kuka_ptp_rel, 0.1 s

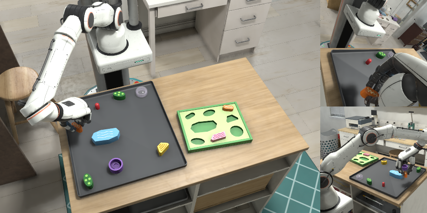R joints 31 50 54 -44 144 145, 546 -274 952, 1 0 -100, -61 79 -1, 16, tips 21 48 176, 34 85 178, 9 86 178, -14 60 80, -31 60 73. Torso joints 475. Base. Camera 1370 -208 2040, -58 21 -79, 33 94 0

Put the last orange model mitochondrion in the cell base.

PTP_REL {A1 -2.92, A2 -1.18, A3 1.99, A4 -4.18, A5 0.22, A6 -7.28}
GRIP(1.5)
